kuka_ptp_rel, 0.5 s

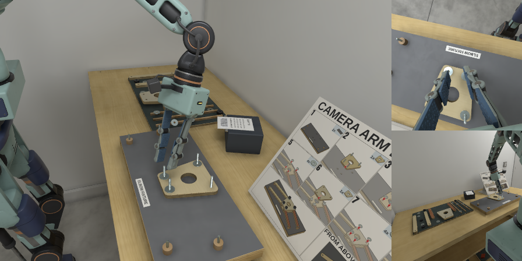R joints 32 50 -1 76 -18 65 -53, 449 -374 122, -30 -16 -94, -49 87 0, 30. Torso joints 440. Base. Camera 302 -897 541, 33 78 -53, 93 -36 5

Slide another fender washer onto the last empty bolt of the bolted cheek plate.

PTP_REL {A1 -10.05, A2 -4.70, A3 1.06, A4 9.03, A5 1.67, A6 -1.07, A7 12.45}
